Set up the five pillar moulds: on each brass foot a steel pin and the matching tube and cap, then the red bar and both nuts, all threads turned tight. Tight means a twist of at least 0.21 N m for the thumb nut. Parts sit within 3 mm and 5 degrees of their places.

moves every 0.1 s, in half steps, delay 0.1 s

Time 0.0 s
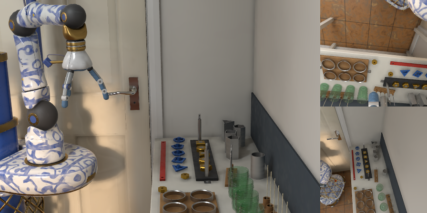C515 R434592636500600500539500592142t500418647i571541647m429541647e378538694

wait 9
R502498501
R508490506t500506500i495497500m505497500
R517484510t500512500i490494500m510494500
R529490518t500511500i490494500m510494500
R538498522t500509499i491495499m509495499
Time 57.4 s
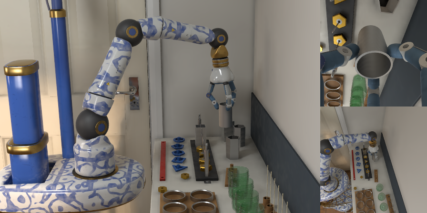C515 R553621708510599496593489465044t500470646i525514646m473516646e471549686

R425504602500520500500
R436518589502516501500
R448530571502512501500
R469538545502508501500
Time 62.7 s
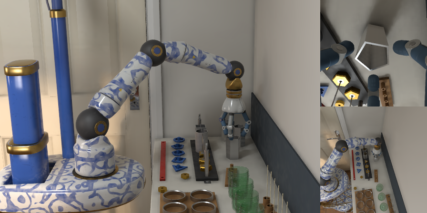C515 R565655721499600500564500423059t500462647i533519647m467519647e491569700

R500522500t500503500i497499500m503499500
R500514500t500505500i495498500m505498500
R500506500t500505500m504497500
Rt500505500i495497500m504497500
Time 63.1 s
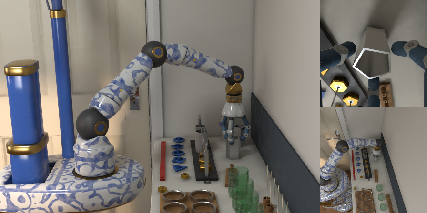C515 R565658721499600500564500423052t500466647i530517647m470518647e491570700

Rt500505500i496497500m504497500
Rt500505500i496497500m505498500
Rt500501499i498499499m502499499
Rt500504498i494496497m506496497
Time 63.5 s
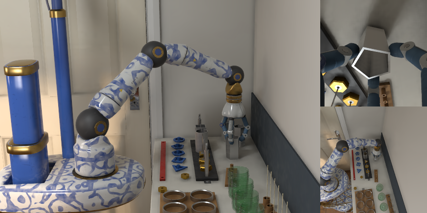C515 R565659721499600500564500423046t500470647i527516647m473516647e491570700

Rt500507497i491495496m509494496
Rt500507498i492495497m508495497
Rm507496498
R500496500m507495498
R498478499
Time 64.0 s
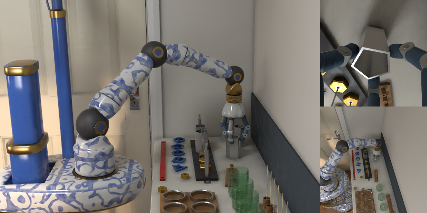C515 R565659721499600500564500423044t500470646i525515646m474515646e491570700

R499456497501502498500
R494428493501508498500
R489404486500512500500
R477390472500516500500
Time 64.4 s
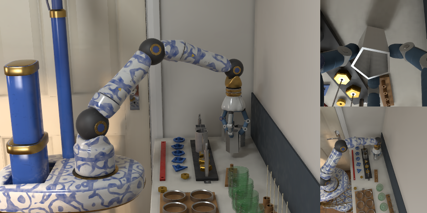C515 R565649720500600500562500422044t500470646i525515646m474515646e489566698

R463388455500520500500
R446402434500522500500
R430424416499524502500
R421454403501524503500
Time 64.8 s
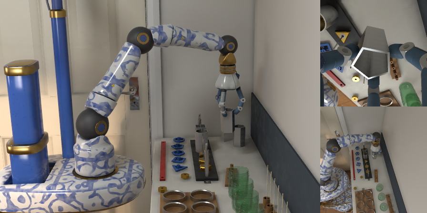C515 R557626710501600500550500414044t500470646i525515646m474515646e478554691

R419480402501522503500
R427508410499518502500
R439530426499514502500i494495498m506494498
R463542455499510502500
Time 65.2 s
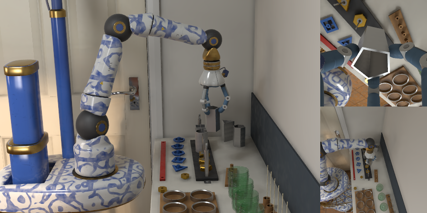C515 R540621690501600501536501407044t500470646i525515646m474515646e461543677

R485542480
R496526494
hold
hold
